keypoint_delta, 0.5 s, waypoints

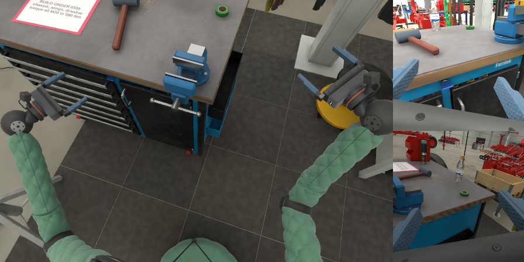R 345 567 453, -54 7 84, 77 -37 52, 110. L -442 753 498, 70 7 71, 67 27 -69, 110. Camera 1771, 0 92 40, 100 0 0

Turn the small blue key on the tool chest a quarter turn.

R500412500 L500500500500500500500500500
